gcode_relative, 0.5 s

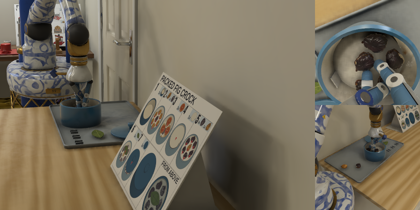R 547 101 867, -1 0 -100, -64 77 1, 28, tips 0 34 130, 13 13 155, -12 6 155. Base. Camera 2337 -142 1341, -93 27 -25, 28 96 1

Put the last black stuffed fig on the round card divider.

G91 G1 X11.1 Y-21.8 Z-0.4 A-0.1 B0.0 C1.5 S26.4
M100 (thumb) 0.0 1.0 -1.0
M100 (middle) 0.1 -0.1 0.6
